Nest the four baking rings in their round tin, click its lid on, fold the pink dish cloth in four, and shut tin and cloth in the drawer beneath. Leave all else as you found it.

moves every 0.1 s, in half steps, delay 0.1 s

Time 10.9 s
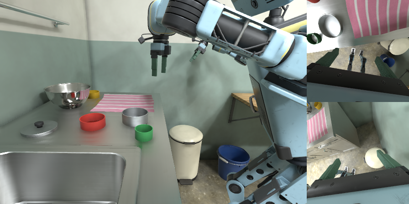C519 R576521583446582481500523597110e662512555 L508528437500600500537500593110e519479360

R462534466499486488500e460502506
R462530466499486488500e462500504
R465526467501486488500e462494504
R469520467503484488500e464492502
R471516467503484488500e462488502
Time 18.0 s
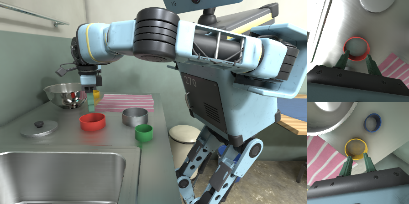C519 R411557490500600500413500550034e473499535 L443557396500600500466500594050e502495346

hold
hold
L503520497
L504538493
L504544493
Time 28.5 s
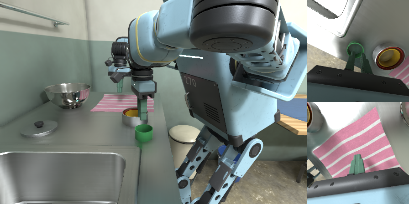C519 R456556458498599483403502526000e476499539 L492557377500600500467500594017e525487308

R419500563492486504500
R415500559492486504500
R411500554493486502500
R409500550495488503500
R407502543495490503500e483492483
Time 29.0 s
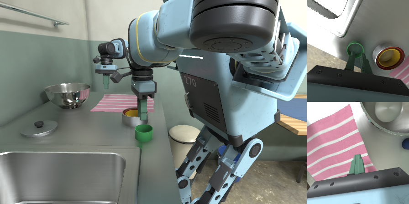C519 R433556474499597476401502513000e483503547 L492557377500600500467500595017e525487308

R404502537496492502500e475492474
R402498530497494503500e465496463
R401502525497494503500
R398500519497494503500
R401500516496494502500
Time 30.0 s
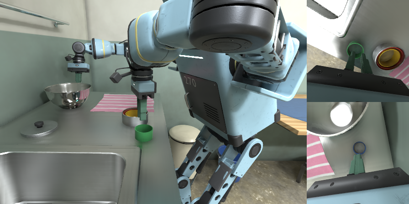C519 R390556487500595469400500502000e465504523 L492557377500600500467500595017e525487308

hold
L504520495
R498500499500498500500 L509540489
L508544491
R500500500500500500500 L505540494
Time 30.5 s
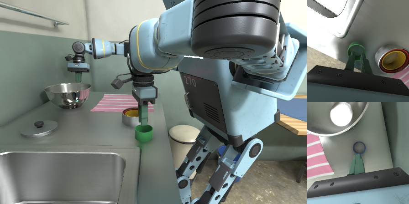C519 R390556487500595469400500502000e465503523 L493562375501600500467500595017e525490307

L501536498
L500532500499500502518
L500518500
hold
hold
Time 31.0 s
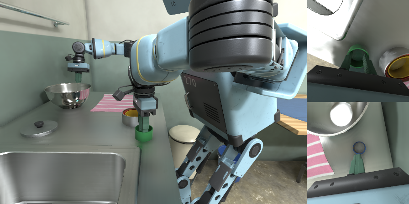C519 R390556487499595469400500502000e465504523 L494569375500600500467500595033e524495307

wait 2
L500478500e503480503
L499456504
L493440518
L486440535
L476454560
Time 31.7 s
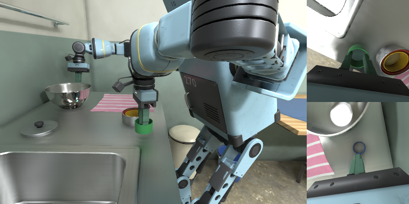C519 R390556487499595469400500502000e465504523 L493561376500600500467500595033e524489308

L468472583e446478572
L466482591
R500500500 L467482590
L473488574
L479490553
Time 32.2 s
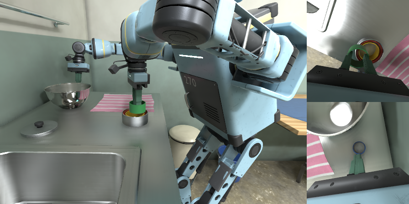C519 R390556487499595469400500502000e465503523 L485553397500600499467501595033e512484326

L490494528
L498498509
hold
hold
R494504482 L497518500
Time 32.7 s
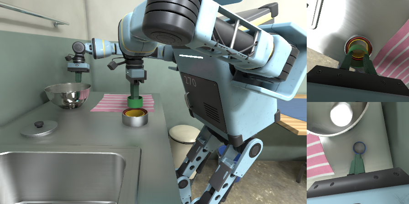C519 R390556487499595469400500502000e465503523 L483552405500600500467500595033e508484333

R488508464 L496536502
R489518463 L497546500e493520502
R494526476 L499548502e494518501
R498530490 L502546501e494520501
R500532497 L500538503e494522501
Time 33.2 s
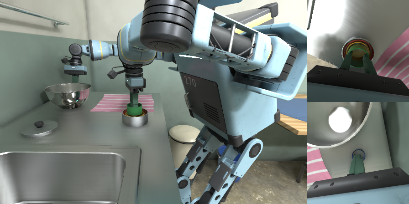C519 R388559480500595469400500502000e462505518 L482561405500600500467500594033e507489334

R500532500 L500532500e495518503
R500528500500500500516 L498524499e498508499
R500518500 L500514500
hold
L500500500
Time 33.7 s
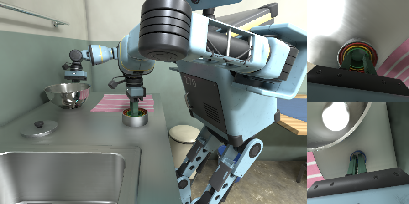C519 R388567479500595469400500502012e462509517 L482569405500600500467500595032e506493334

L500500500501500498490
hold
hold
hold
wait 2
R500474500e503482503 L500476500
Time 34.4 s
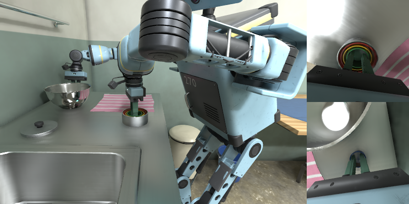C519 R388567480500595469400500502014e462509517 L482569405500600500467500595023e506493334

R504450498e508470509 L501452496500502500507
R527438496 L505444481499506502500
R556450492 L510450466500512500500
R581468490 L513466453500520500500
R597488487 L513480443500530500500
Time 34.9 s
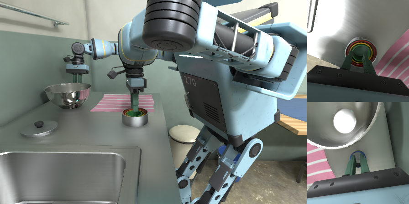C519 R394556479499595469400500502014e465502524 L483558401500600500472500596030e509487330

R605498483 L516488433500534500500
R606498479498498499500 L517488429500534500500
R604498472 L518488424498536499500
R605498465 L520488423498536499500e553500440
R601498456 L520488426501534498500e556496445
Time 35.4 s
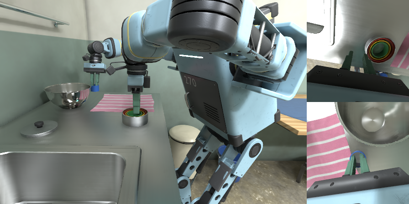C519 R421554473499595469400500501014e478503542 L488553383500600500503500600030e520487313

R598498451 L519488424501536498500
R596496444498498499500 L517486423500536500500
R592498439 L520488423498536499500
R588496435 L518488424498536499500
R586498434500498500500 L518488424500536500500
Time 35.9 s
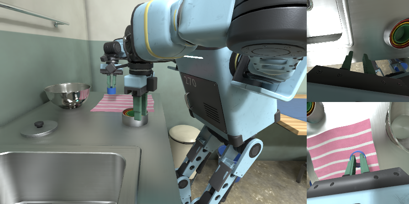C519 R448553459499595469400500501014e482503545 L492550362500600501536500593030e536489298

R586498434e468486466 L519488424500534500500e568508465
R587496432498498499500e463484454 L518488424498534499500e562502469
R583496428e456480440 L518488424498536499500
R577498423 L519488427500534500500
R564498413 L515490437500530500500
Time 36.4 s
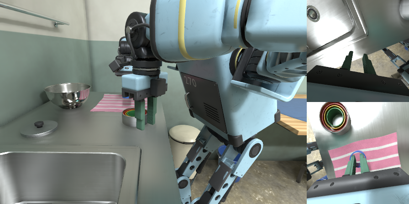C519 R471553441500595469400499499014e472500534 L497547341500600500564500576030e554491289

R555498405501498498500 L511494452500524500500
R536496400e452484380 L505496473
R519498396498498499500e465486383 L502498491498504499500
R504498410e480490402
R496496432 L499498502
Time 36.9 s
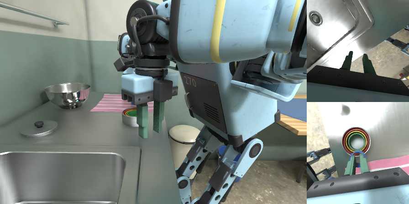C519 R483552414501595470400500498014e458495504 L500545331500600500577500564030e563494286

R495498462
hold
hold
hold
R500500500
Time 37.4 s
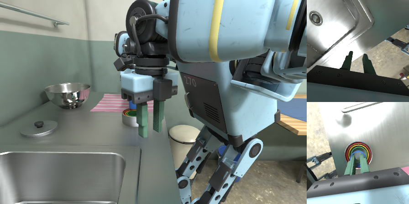C519 R483552405501595469400500498014e457495494 L500545331500600500577500564030e562493286

R501502498
R501518496
R499538492
R498550493
R500554497
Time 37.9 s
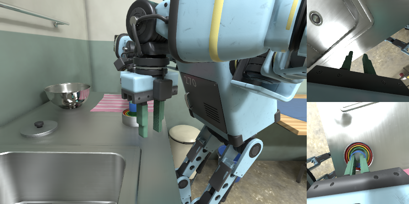C519 R483556404501595469400500498014e456497493 L500545331500600500577500564030e562493286

R502544501
R502532501
R500518500
hold
hold
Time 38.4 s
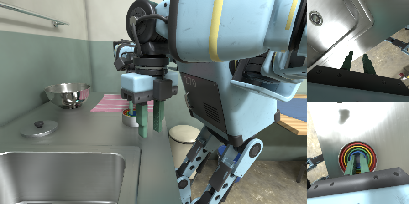C519 R483566404501595469400500498013e456504492 L500545331500600500577500564030e562493286

R500500500500500500493
hold
hold
hold
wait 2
R499474502e503478500 L490504481500500500522
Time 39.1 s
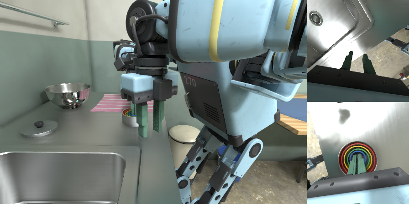C519 R483566404501595469400500498003e456504492 L500545331500600500577500564030e562493286

R496450505502498501527 L478506458
R488442521502494501500 L468510435502498501500
R476448542504490501500 L460514420
R461462569507484504500 L455514416
R451476587509480505500 L454514415
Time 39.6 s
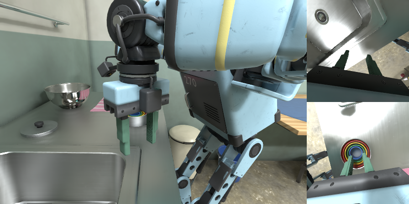C519 R480555408501596471400499494030e457497498 L493547318500600501576500565052e563496285

R448482594510478503500e527494593 L454514415498498499500e479502503
R446482596510476503500e531494588 L455512413e475500508
R448482594510476503500e535498581 L454512415e470502509
R448482594510478503500e535502573 L457514417e464502512
R446482593510478503500e538502568 L464510431499498502500
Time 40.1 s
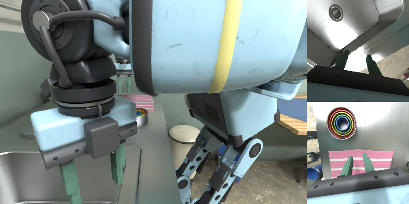C519 R467549434503598479404497473030e465496522 L480551294501600500575499566052e557497287

R449484590510478503500 L473506451
R456486578509480505500 L485504474
R467488558507486504500
R483494530503492503500 L498500499
R495498509
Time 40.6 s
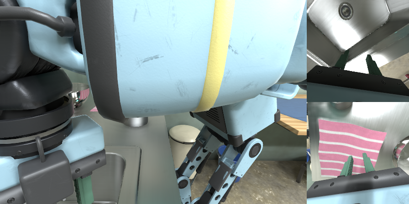C519 R455545456503599488410497456030e474497536 L474552283500600500575500566052e551497289

hold
hold
B500500497
B499500489
B498499477
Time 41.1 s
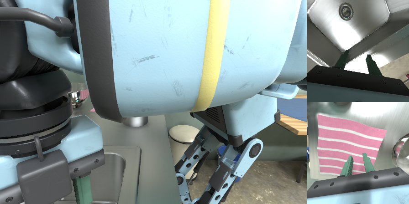C519 R454545458503599488411497455030e475497537 L473553283500600500575500566052e551497289

B496498464
R499500502 B495498453
B495498445
B494497437
B494497430
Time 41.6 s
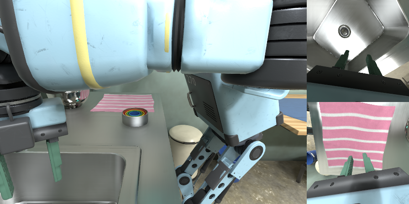C519 R462545479501599487405497470030e493497552 L452552304500600500585500552052e532497295

B493497426
B493497423
B493497423
B493497427
B493497430
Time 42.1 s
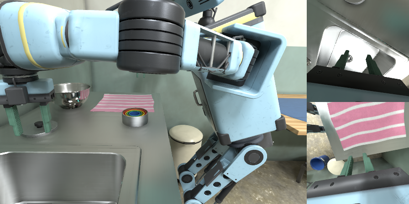C519 R484545511497599488400497499030e533497572 L424552346500600500596500526052e499497315

B494498435
B495498444
B496498453
B496498462
B497499474
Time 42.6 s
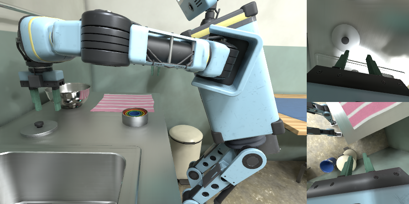C519 R506545530494599489402497520030e570497579 L412553382500600500600500505052e477497337

B499500487
hold
hold
hold
hold
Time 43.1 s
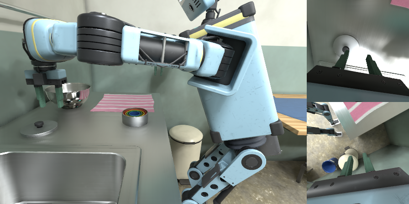C519 R509545532494599489403497524030e578497580 L411553388500600500600500501052e473497342

hold
hold
hold
L484512494
L466524487
L454532483
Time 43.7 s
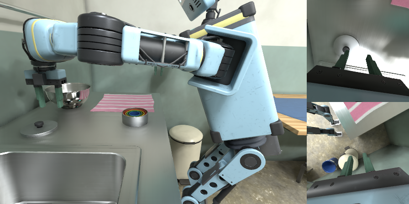C519 R510545533494599489403497524030e578497580 L409553387500600500600500501052e473498343

L450536481
L462536487500500500500
L480534492
L492532496
L498532500
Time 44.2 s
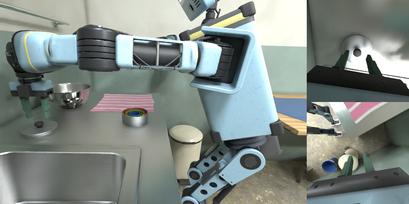C519 R510545533494599489403497524030e578497580 L399563384500600500600500501052e469503351

L500532500
L500530500
L500518500
hold
hold
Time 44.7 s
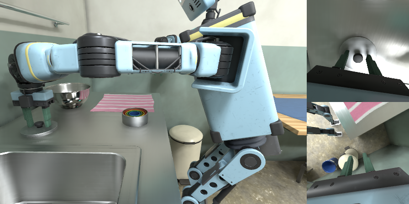C519 R510545533494599489403497524030e578497580 L399570384500600500600500501051e468507351

L500500500500500500460
L500500500500500500460
L500500500500500500460
L500500500500500500465
hold
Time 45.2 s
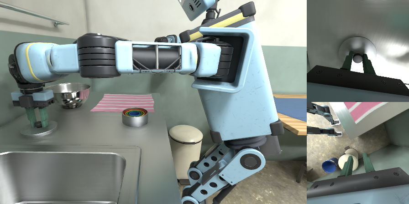C519 R510545533494599489403497524030e578497580 L399570384500600500600500501026e469507351

hold
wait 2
L500478500
L504454500e500474496
L518440508e510466482
L538442515e515470468
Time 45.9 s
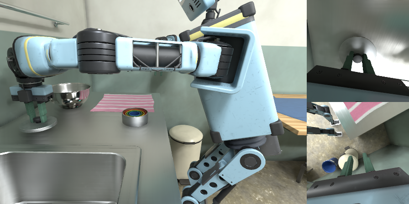C519 R510545533494599489403497524030e578497580 L400564384500600500600500501026e469504351

L565462525e523480454
L583480534e527486449
L593490538
L595492538
L595492538
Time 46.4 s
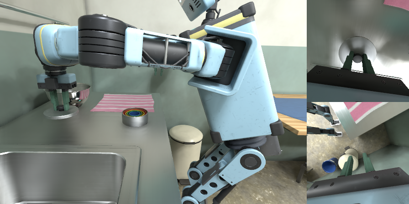C519 R510545533494599489403497524030e578497580 L420556392499600500600501501026e475499339

L593492538
L593492538
L595492540e510492488
L595494540e506490494
L595492540500500500500e502490500
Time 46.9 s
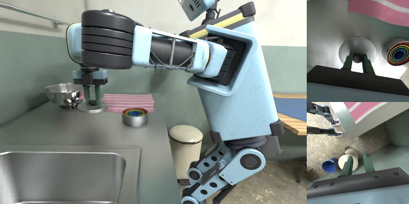C519 R510545533494599489403497524030e578497580 L446554402500600500600500501026e479498332

L595492540e498492504
L593492538e494486512
L593494538e490488516
L587492538e485490526
L573494533e485488526
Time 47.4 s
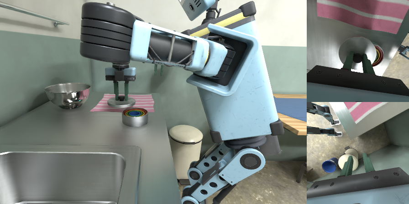C519 R510544533494599489403497524030e578497579 L472552412499600500600501501026e479495334

L554496523
L530494511
hold
hold
hold
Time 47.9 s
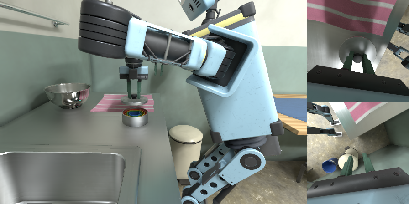C519 R510545533494599489403497524030e578497580 L482551415500600500600500501026e476493338

L504510484
L507518468
L509524460
L507528464
L504530478
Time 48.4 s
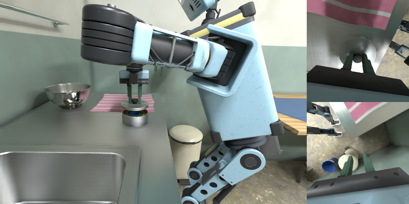C519 R510545532494599489403497524030e578497580 L483555409500600500600500501026e479496332

L502530492
L500524500
L500520500
L500524500
L500528500
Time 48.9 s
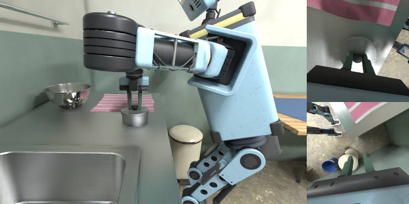C519 R510545533494599489403497524030e578497580 L483561407501600500600499501026e481499330

L502528498
hold
hold
hold
L502514504
L504502510
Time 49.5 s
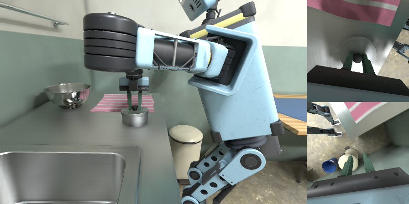C519 R510545533494599489403497524030e578497580 L483561407501600500600499501026e480499330

L504490522e488482518
L503482528e485482528
L500484520e488490522
Le496498508
L498498500
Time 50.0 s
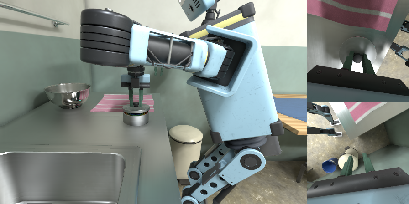C519 R510545533494599489403497524030e578497580 L484558412500600500600500501026e478497335

hold
L500498502
L500490512
L498480520
L498476524
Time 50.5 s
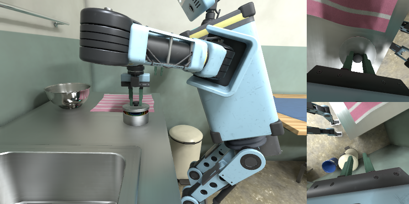C519 R510545533494599489403497524030e578497580 L484557413500600500600500501026e477496336

L500478524
L500486516
hold
hold
hold
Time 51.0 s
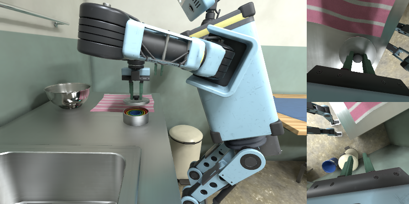C519 R510545533494599489403497524030e578497580 L484553417500600500600500501026e475494340

L502504484502500502500
L503510466504500504500
L503514460506500504500
L503514462504500504500
L502518476502500502500
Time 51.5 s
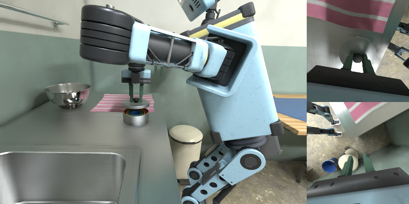C519 R510545533494599489403497524030e578497580 L484555412498600503600502501026e479496333

L502522490
L500514498
hold
hold
L500508500
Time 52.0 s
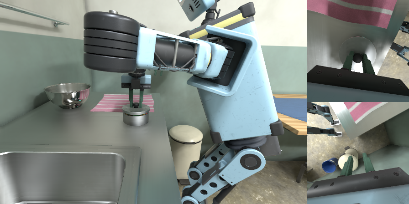C519 R510545533494599489403497524030e578497580 L484558408497600504600503501026e481499329

L498516500e500500500
L500518500
L500516500
L500518500
L500518500
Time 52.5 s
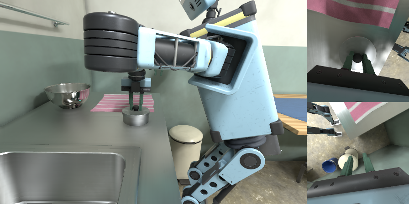C519 R510545533494599489403497524030e578497579 L484562408497600504600503501026e481499329

L500518500
hold
hold
hold
L500504500
L500490502
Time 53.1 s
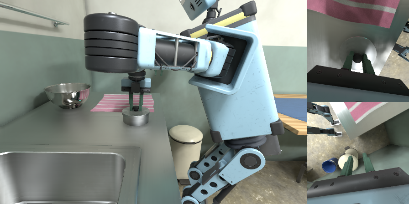C519 R510545533494599489403497524030e578497579 L484562408497600504600503501026e481500329

L500474502
L500466500
L502478500
L500490500
hold
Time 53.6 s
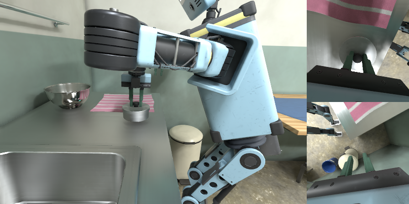C519 R510545533494599489403497524030e578497579 L484557408497600504600503501026e482498329

hold
hold
L500508500
L500518500
L500520500
